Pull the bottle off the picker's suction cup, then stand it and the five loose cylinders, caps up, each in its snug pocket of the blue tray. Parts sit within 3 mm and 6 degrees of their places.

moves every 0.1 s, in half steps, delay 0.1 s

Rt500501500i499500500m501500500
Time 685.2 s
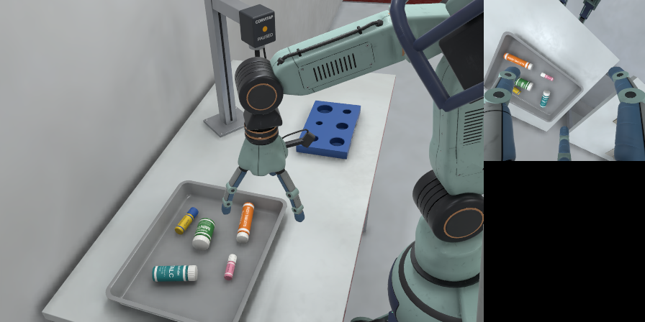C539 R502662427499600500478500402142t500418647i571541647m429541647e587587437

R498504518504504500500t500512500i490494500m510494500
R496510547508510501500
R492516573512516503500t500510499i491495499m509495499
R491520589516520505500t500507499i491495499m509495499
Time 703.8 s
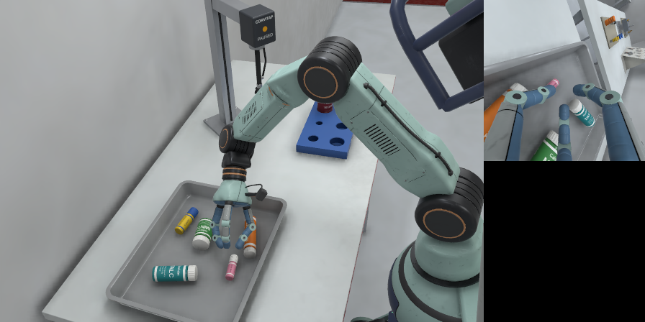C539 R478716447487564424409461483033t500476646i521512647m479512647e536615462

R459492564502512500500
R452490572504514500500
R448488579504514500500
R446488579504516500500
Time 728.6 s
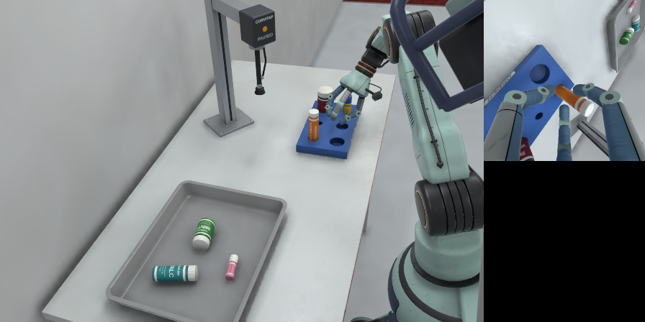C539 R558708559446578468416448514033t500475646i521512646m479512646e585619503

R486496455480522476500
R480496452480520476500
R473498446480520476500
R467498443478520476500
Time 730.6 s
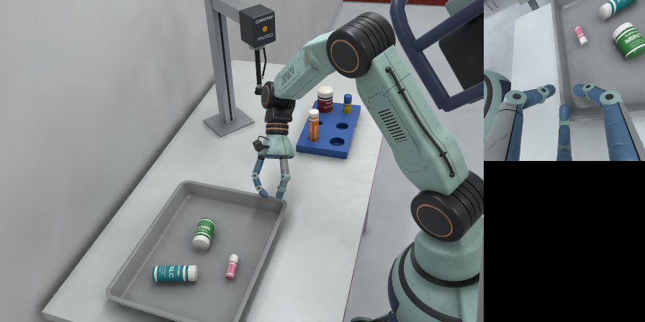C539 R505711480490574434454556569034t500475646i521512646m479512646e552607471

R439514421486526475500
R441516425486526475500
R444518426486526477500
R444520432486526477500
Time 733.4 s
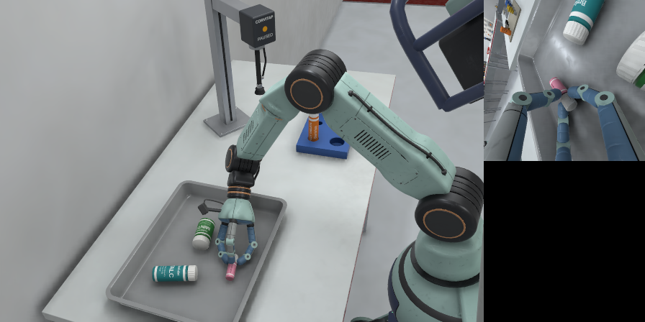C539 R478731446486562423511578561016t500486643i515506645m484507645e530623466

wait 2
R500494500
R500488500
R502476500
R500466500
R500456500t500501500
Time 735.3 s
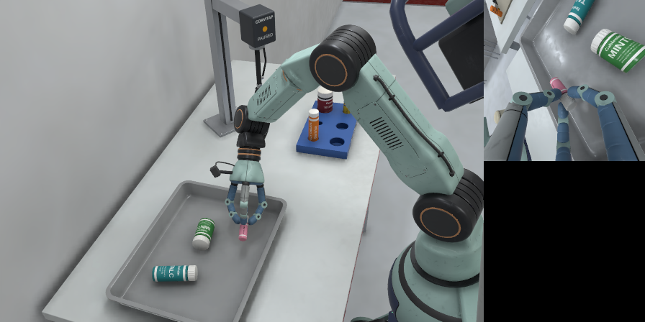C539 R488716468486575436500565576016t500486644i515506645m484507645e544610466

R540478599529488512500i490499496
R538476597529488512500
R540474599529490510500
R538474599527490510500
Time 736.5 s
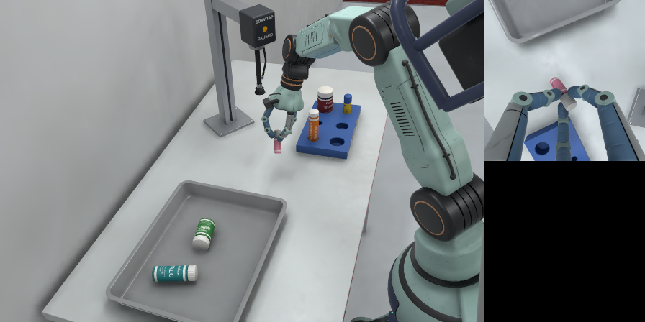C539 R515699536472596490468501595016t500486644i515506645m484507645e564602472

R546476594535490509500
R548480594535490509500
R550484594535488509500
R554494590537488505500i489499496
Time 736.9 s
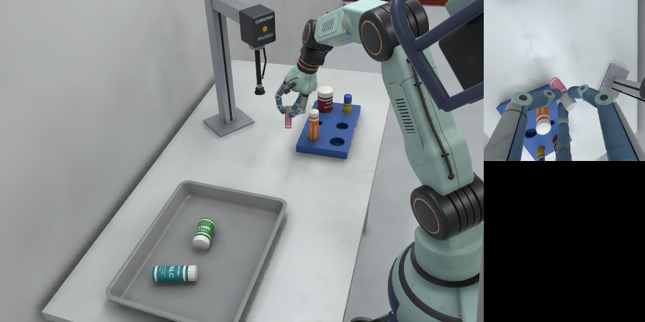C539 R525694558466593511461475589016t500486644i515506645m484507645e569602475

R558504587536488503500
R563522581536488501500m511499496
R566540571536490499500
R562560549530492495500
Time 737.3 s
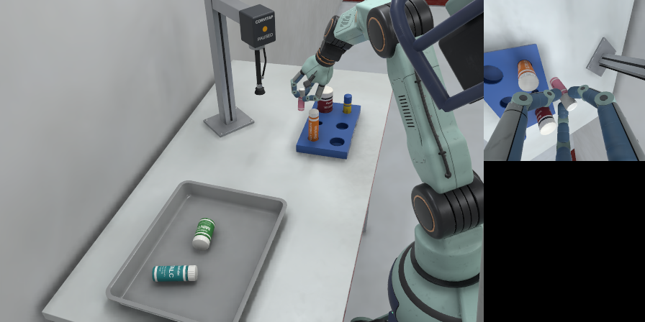C539 R536695574462588529455455577016t500486644i515507645m484507645e572603480

R557574531523492492500i489498495
R541570513513494493500m511498495
R530558499507498493500
R514532497
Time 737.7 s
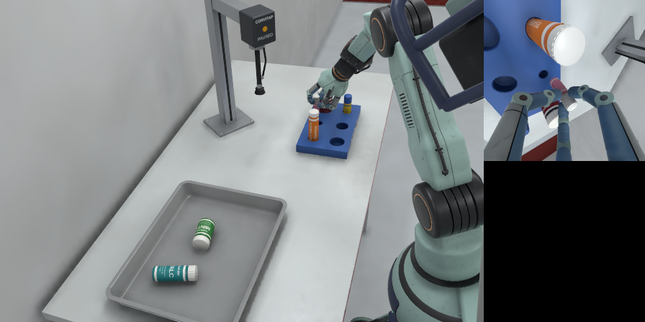C539 R548709583463584541448445566016t500487644i515507645m484507645e575607487

hold
hold
hold
R500508498502500500500
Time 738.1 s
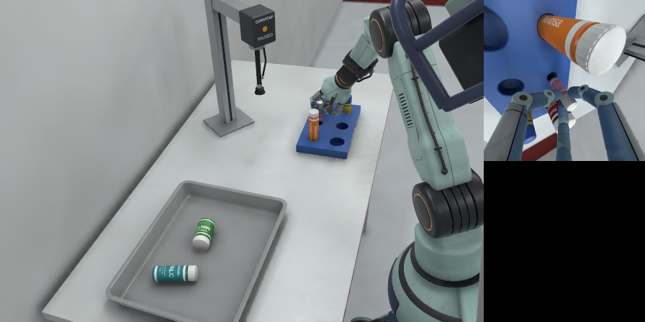C539 R550713582465584542447445565016t500487644i515507645m484507645e575608488

R500516496502500502500
R500516496502500502500
R500514498
R500514500
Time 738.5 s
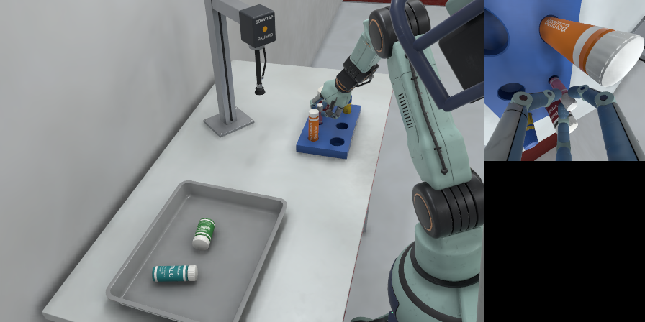C539 R550716582464583543448444564016t500487644i515507645m484507645e574609489

R500514500
R500514500
R500516500
R500518500
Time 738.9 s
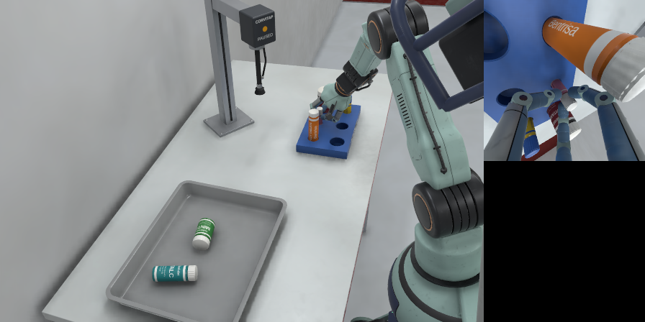C539 R550719582464583543448444564016t500487644i515507645m484507645e574610490

R500516500
R500510500
hold
hold
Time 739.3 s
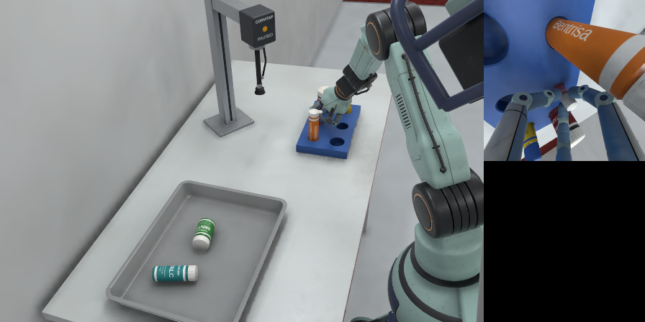C539 R550721582464583543448444564016t500487644i515507645m484507645e574611492

hold
Ri494499498m506499498
Rt500501500i499500500m501500500
Rt500498500i502501500m498501500
Rt500496500i502502500m498501500
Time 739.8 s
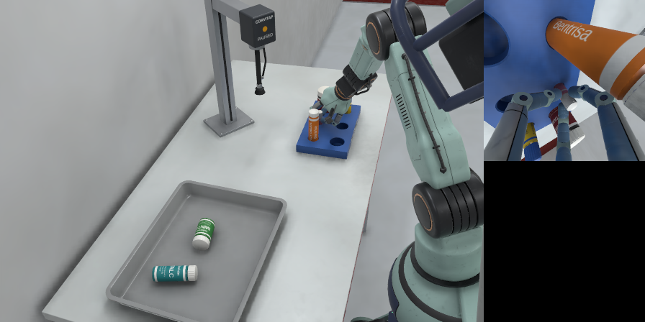C539 R550721582464583543448444564018t500486644i516507646m483508645e574611492

Rt500497500
Rm499501500
Rt500499501i501501500
Rt500496502i502502501m500502501
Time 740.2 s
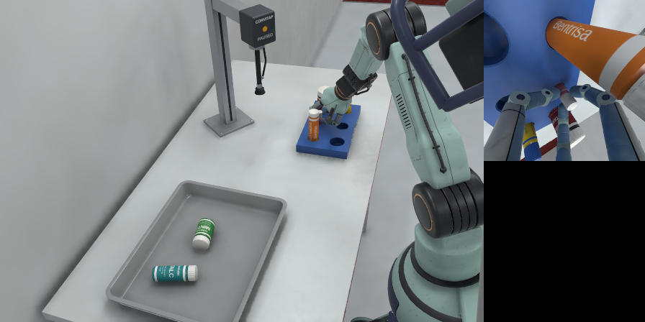C539 R550721582464583543448444564023t500483644i518509646m481509645e574611492

Rt500495502i502502501m499502501
Rt500495502i502502501m499502501
hold
R504484496i501501500
R509454489t500499500
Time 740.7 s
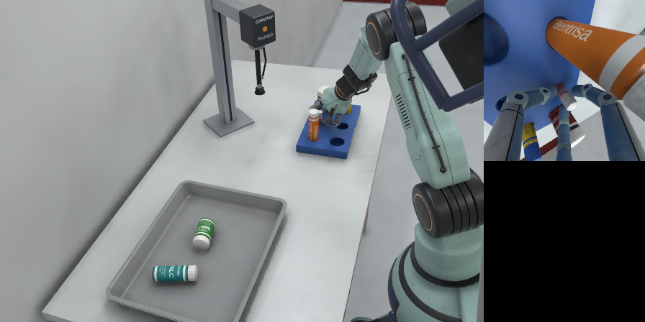C539 R550721582464583543448444564029t500478646i520511647m480511646e574610491

R512426479498500502500t500488500i510506500m490506500
R513410469497502508500
R502412452495504512500
R484424431491504513500
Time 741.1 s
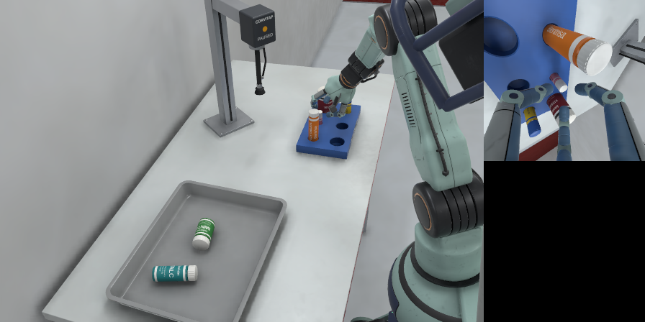C539 R552707577462582543450443565045t500468647i526515647m474515646e576604482

R465444415489500513500
R450464410487498511500
R440480409487496511500
R434492411487496511500
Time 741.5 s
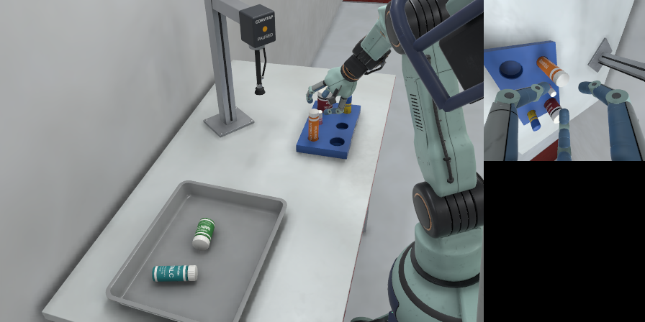C539 R544694558454581537456443570052t500466647i530517647m470517646e576594462

R432500413487494511500
R430504414487492511500
R428508414487492511500
R428512414487492509500
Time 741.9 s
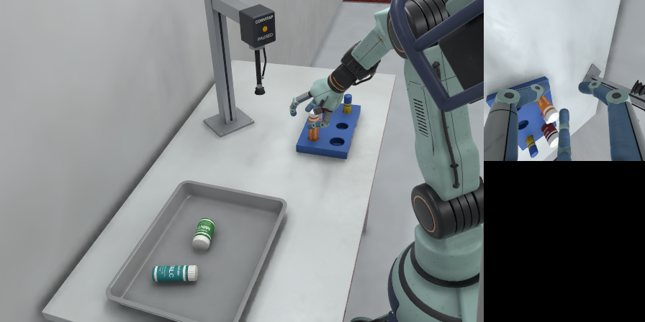C539 R531694541447580529458446572052t500466647i530517647m470517646e575592455

R429514416489492509500
R429516416489492509500
R431518416487492509500
R431518416487492509500
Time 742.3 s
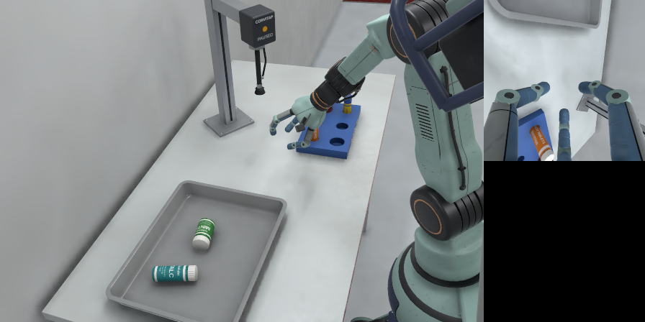C539 R515697522441578520457449575052t500466647i530517647m470517646e574591449

R429518416489494509500
R431518416489494509500
R430520414487494509500
R431520416489494507500
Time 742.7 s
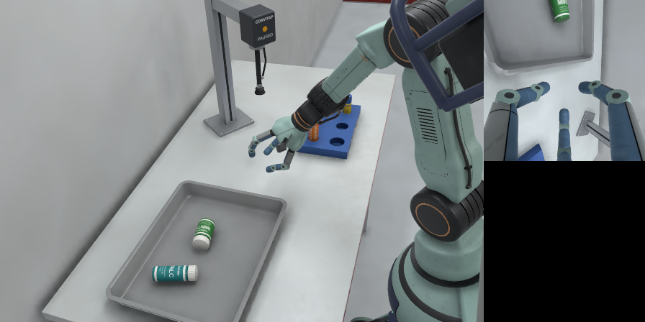C539 R498701501435575509457454577052t500466647i530517647m470517646e571591447

R430520414488494505500
R432520413488494505500
R432520413487496507500
R432522413488498505500
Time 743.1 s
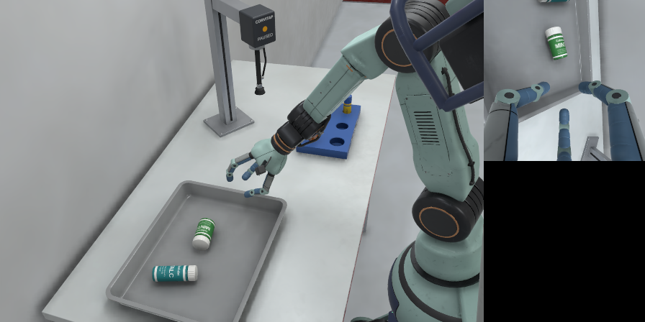C539 R485705484432574501456458579052t500466647i530517647m470517646e567592446

R430522414488498503500
R430522412488498503500
R432520413488498505500
R432522413488500503500
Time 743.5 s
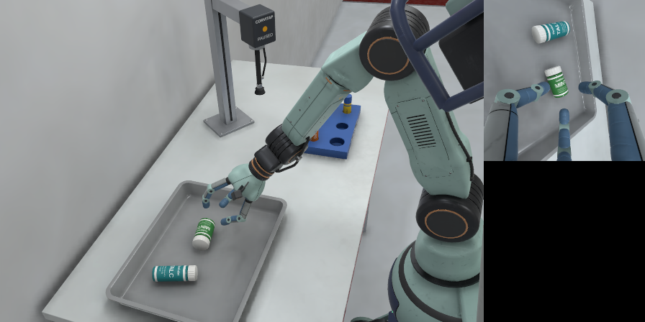C539 R470709466431572495456464582052t500466647i530517647m470517646e559595446

R432522413488500503500
R435522415488500503500
R442520427490502503500
R453520444492502503500
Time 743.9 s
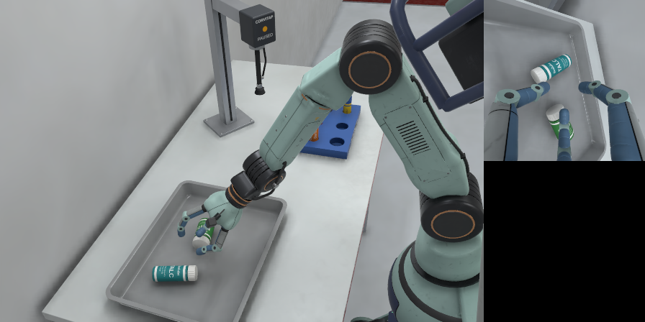C539 R456714447429570489457470585052t500466647i530517647m470517646e549600443

R469514464494502502500
hold
R498502498
hold
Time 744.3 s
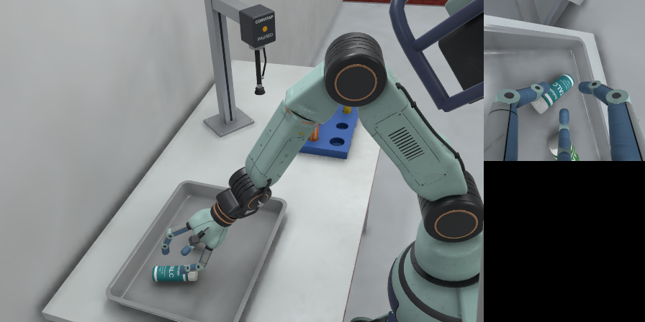C539 R448716438428568487459473587052t500466647i530517647m470517646e543603441

hold
R498516498
R498534494500498500500
R498542496
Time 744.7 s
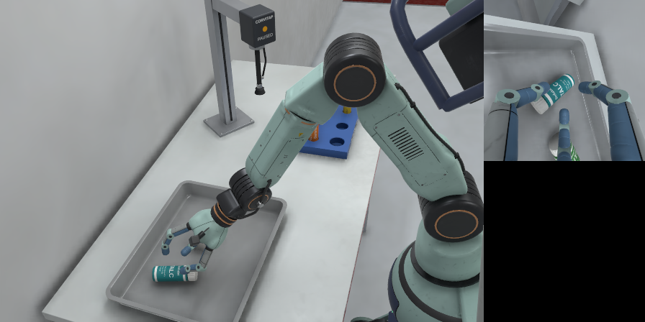C539 R448719438428568487458473587052t500466647i530517647m470517646e540605441

R500544498i499500500m501500500
R500536500t500506499i492496498m507496498
R500524500t500505500i496498500m504498500
R500514500t500506499i492496498m507496498
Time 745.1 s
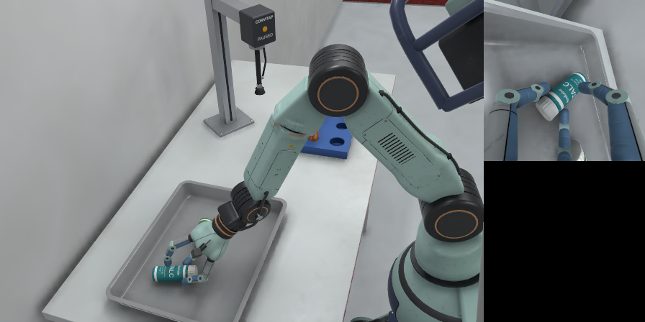C539 R448727438428568486458473587045t500468646i526515646m474515646e535610442

R502508500t500513496i484491494m516491494
Rm515491494
R500502500t500509497i492495497m510492496
Rt500506498i496497499m506494498
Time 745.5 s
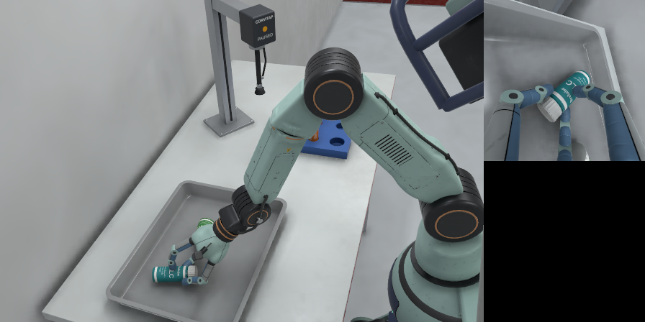C539 R448728438428568486458473587035t500472646i520512644m478514645e534610442

Rt500507498i495497498m507493497
Rt500514495i487492494m515488493
Rt500520491i480488488m522483487
Ri479487488m522483487
hold
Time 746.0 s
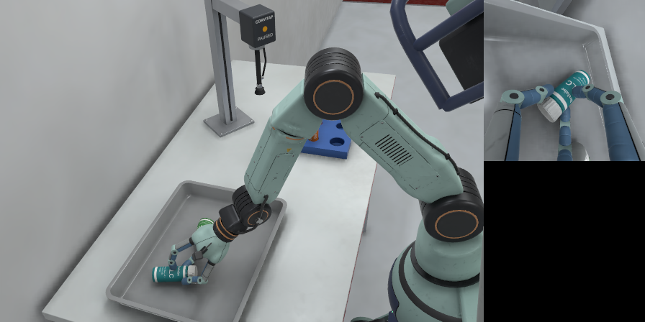C539 R448728438428568486458473587034t500473646i519511644m478514645e534610442

Ri481488490
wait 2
R500498500
R500492500
R500480498i483489491m522482487
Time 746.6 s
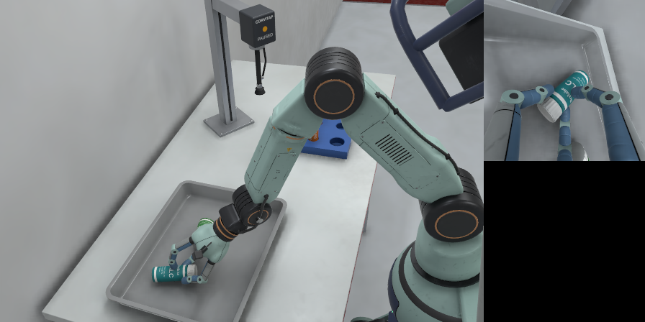C539 R448728438427567486458473587033t500473645i517510643m478514645e534610442

R502468498
R500456500t500520491i486492492m522481486
R500454500i490495495m522480486
R500468500i493497496m522479485
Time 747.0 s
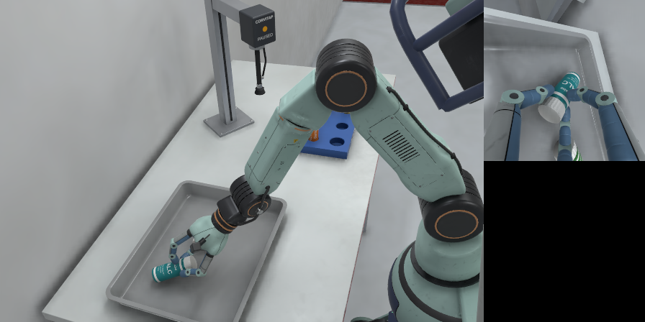C539 R448719438428568486458473587027t500474645i511506641m478514645e541605441

hold
hold
Ri493497497m521478485
R502498504
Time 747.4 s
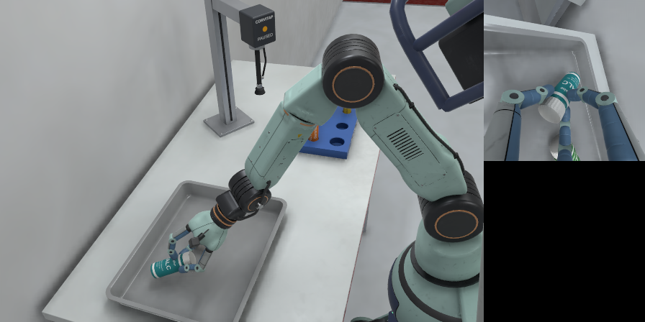C539 R448717438428568486458473587028t500474645i511506641m478514645e542604441

R516486525504496500500i494498497m521477484
R530472550508492499500
R544464569510490499500
R553462580512488497500i495499498m520477485
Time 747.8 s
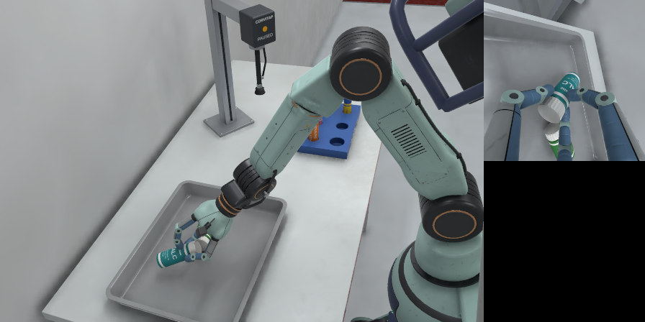C539 R453713445429569486454470584027t500473645i511506641m478514645e546602442

R557464585516486495500
R562468587518486494500t499520491i496500499m520476485
R566472587515486493500
R569476584515486489500t499520491i497500499
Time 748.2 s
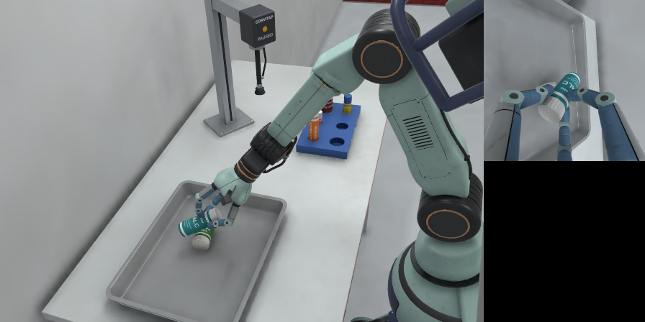C539 R466706463432573487445462574028t500473645i511506641m477513645e557596446

R573482580517486487500t499520491i498500500
R575486580517488485500
R577490578517490483500t499520491i499501500m520475484
R579492576516490481500
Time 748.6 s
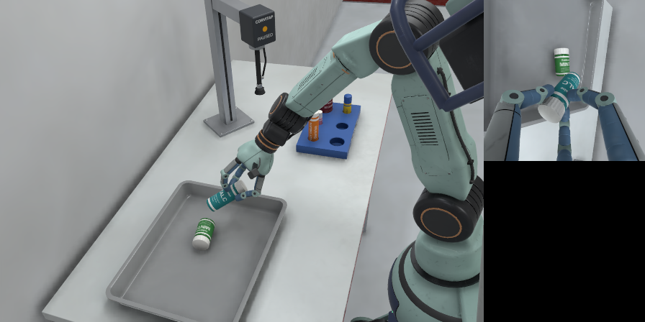C539 R482702481441580490434460564028t500473645i511507642m477513645e566593447

R580494573514490479500
R582496573514490477500
R582496571514492477500t499520491i500501500m520476484
R584496571514492477500
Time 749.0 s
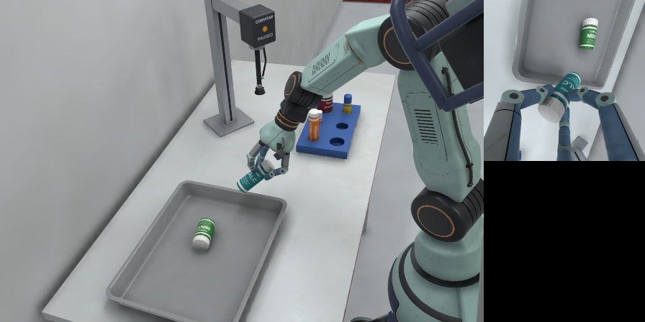C539 R503701499457590496423465553028t500473645i511507642m477513645e571592447

R582496573514490477500
R582498573514490475500t499520491i500500501
R580498573514490473500
R578500574514490473500
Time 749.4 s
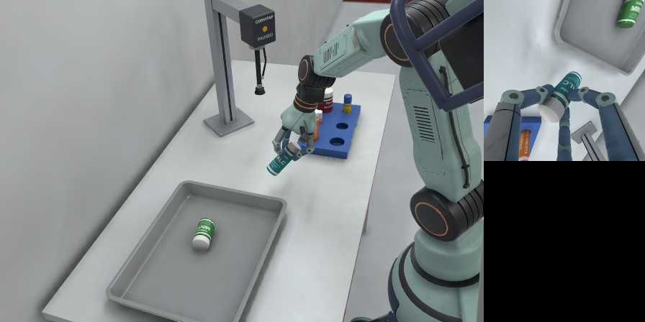C539 R522701515473596503414475544029t500473645i512508643m477513645e572592450

R579500578514490473500
R575500578514488473500
R573502580514488473500
R569504582512486473500
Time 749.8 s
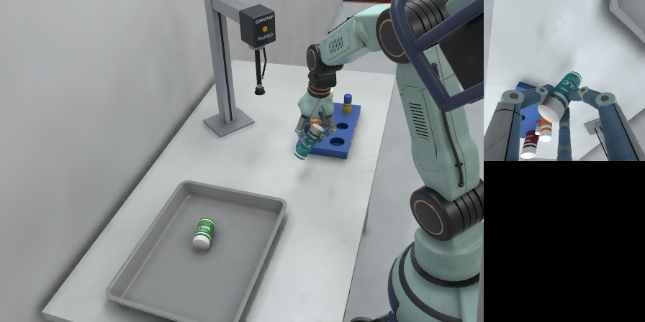C539 R539701532492599511407488535029t500473645i512508643m477513645e571594457

R568506587512484471500t499520491i501500500
R564508589514484471500
R558510589514484471500
R554512594514482471500
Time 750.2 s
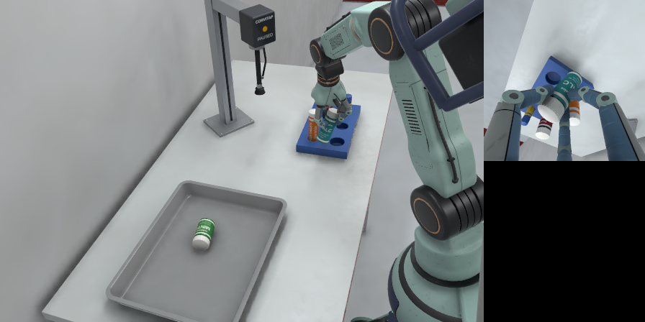C539 R554702551511598519403506523029t500473645i513508643m478513645e569598468

R548516596512480471500
R540520591512480473500
R528522574510484479500
R517522555509488483500
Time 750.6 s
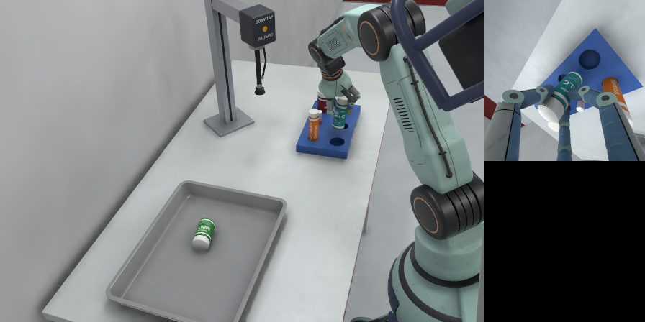C539 R564705570526592528403523511029t500473645i513508643m478513645e567605480

R507514530
R499506510502496498500
hold
hold
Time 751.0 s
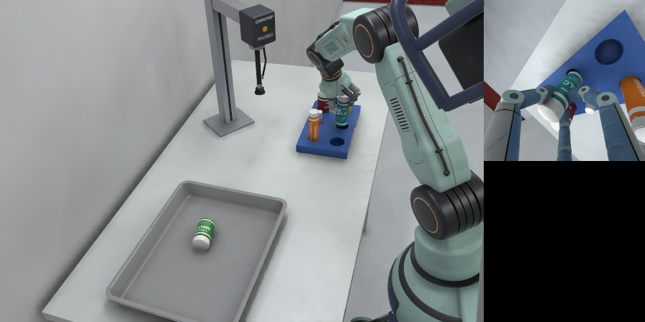C539 R565707574528591531404527509029t500473645i513508643m478513645e566607483

R500506500506500496500
R500510500509500493500
R500512500509500493500
R500510500509500493500
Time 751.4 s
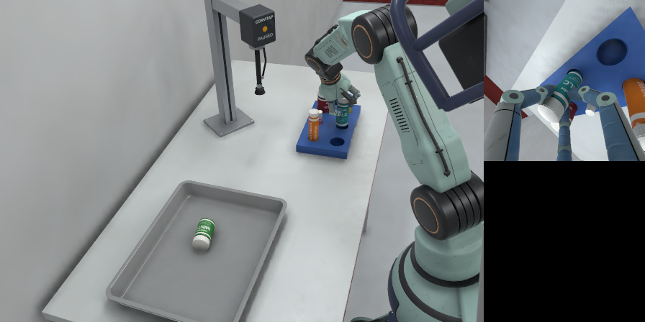C539 R565708575531588535405529510029t500473645i513508643m478513645e565607483

R500512500
R500512500502500498500
R500512500
R500512500
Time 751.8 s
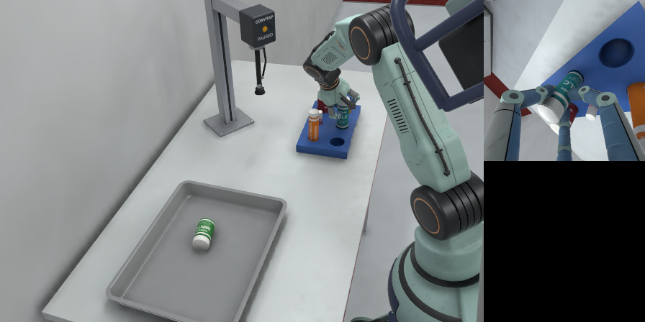C539 R565711575533586538406532511029t500473645i513508643m478513645e564608483

R500514500
R500518498
R500518498
R500514500
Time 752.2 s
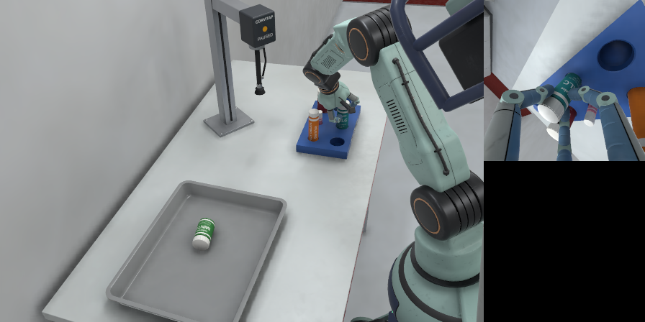C539 R565714575534586538406532511029t500473645i513508643m478513645e563609484

R500508500
hold
Rt499520491i501500501m521476484
R500500500
Rt499515494m519485489
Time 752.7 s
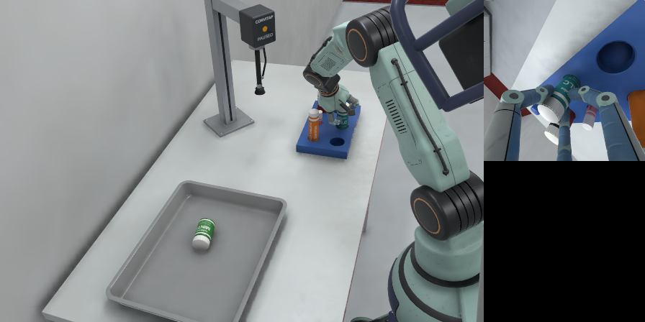C539 R565716575533586538406532511030t500473645i514508644m478514645e563610485

Rt500505498i499500499m506493497
Rt500499500i500500499m498500500
Rt500497500i502502499m496500500
Rt500496500i504503500m495501500
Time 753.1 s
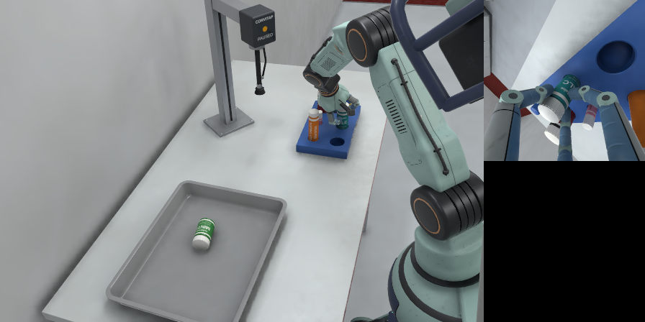C539 R565716575533586538406532511033t500471646i514509643m476516646e563610485

hold
Rt500498500m498500500
Ri508504502m499500501
Rt500499501i509505503m499500501
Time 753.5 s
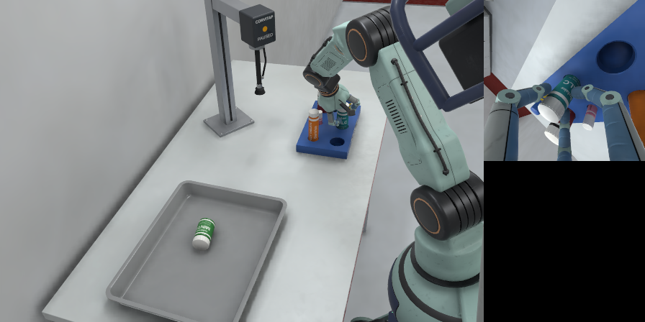C539 R565716575533586538406532511041t500468645i519512644m473516646e563610485

Ri509504503m499500501
Rt500499501
Ri503501500m499500500
Ri502501500
R500496500
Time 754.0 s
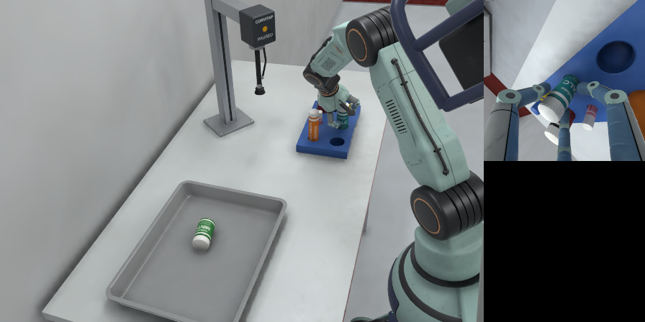C539 R565716575533586538406532511049t500467647i528516646m472516646e563610485

R496470494
R487444487t500495500i505503500m495503500
R469432470499490494500
R450432456499480486500
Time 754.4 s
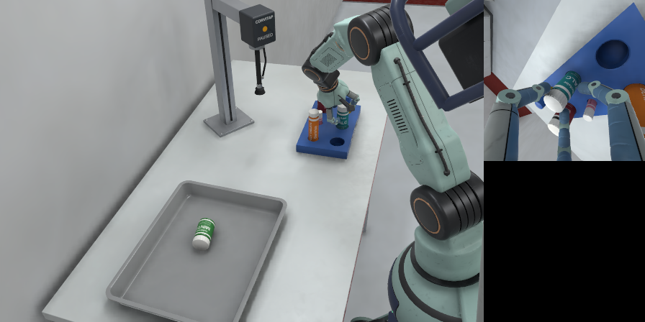C539 R564710573533586538406532511052t500466647i529517646m471517646e564607482

R435444441499476484500
R428456436499474484500
R424468430498474482500
R424478426499476484500
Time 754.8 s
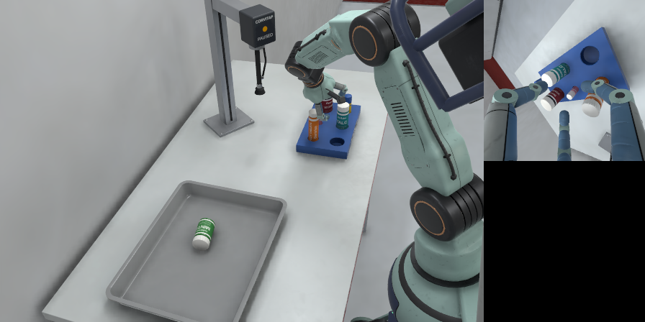C539 R551697562536583544409542494060t500462647i533519646m467519646e562601469

R424488426499478486500
R424496426499478488500
R422504426497478488500
R421510424495478488500
